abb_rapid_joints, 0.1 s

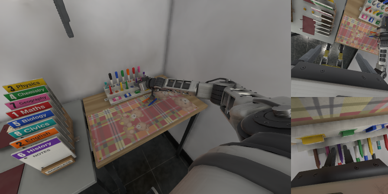R joints 49 57 -64 76 -145 12 38, 648 -369 57, 90 15 -40, -16 99 0, 24. L joints 131 1 -96 55 -53 109 -122, 433 -11 420, 0 0 -100, 0 -100 0, 110. Torso joints 339. Base. Head -36 40. Camera 109 -49 460, 62 -45 -64, -58 -81 0
T_ROB_R: MoveAbsJ [48.5,56.8,-63.9,76.4,-144.6,11.9,38.1], vmax, fine, tool0;
T_ROB_R: g_MoveTo 23.9;
T_ROB_L: MoveAbsJ [131.0,1.1,-96.2,55.0,-52.5,108.6,-122.0], vmax, fine, tool0;
T_ROB_L: g_MoveTo 110.0;
Set_torso [338.6];
Set_base [0.0,0.0,0.0];
Set_head [-35.6,40.0];

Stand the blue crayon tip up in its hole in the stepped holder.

T_ROB_R: MoveAbsJ [47.0,59.6,-62.2,81.2,-146.1,14.9,38.4], vmax, fine, tool0;
T_ROB_L: MoveAbsJ [131.0,1.2,-96.2,55.2,-52.5,108.6,-122.0], vmax, fine, tool0;
Set_base [-0.2,0.0,0.0];
Set_head [-35.6,39.9];
